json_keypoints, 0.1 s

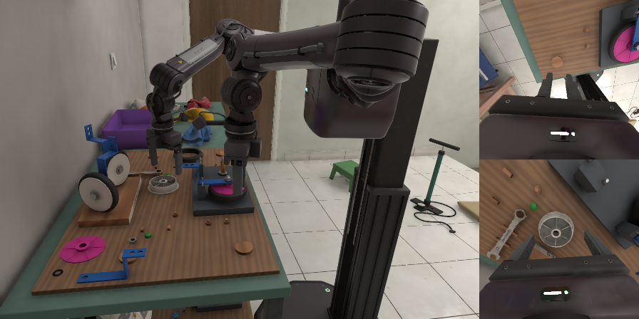R 567 -40 88, -1 0 -100, -82 57 1, 100. L 335 263 184, 0 0 -100, -18 -98 0, 26. Base. Camera 343 912 531, -1 -92 -40, -100 0 2
{"right": {"points": [567.8, -40.0, 207.8, 616.0, -74.5, 87.4, 517.3, -5.9, 88.2]}, "left": {"points": [335.0, 262.8, 303.8, 330.5, 240.3, 183.8, 338.6, 285.5, 183.8]}, "base": [0.0, 0.0, 0.000]}

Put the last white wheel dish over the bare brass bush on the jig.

{"right": {"points": [578.9, -36.5, 193.3, 627.9, -70.8, 73.3, 529.3, -2.3, 73.4]}, "left": {"points": [335.2, 262.3, 304.0, 330.7, 239.9, 184.0, 338.8, 285.1, 184.0]}}
